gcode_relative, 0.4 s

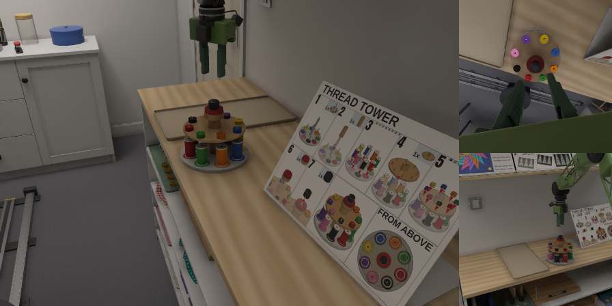R 876 -73 1063, 0 0 -100, 52 -86 0, 42. Base. Camera 535 -995 1369, 34 81 -48, 92 -39 0

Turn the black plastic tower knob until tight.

M2
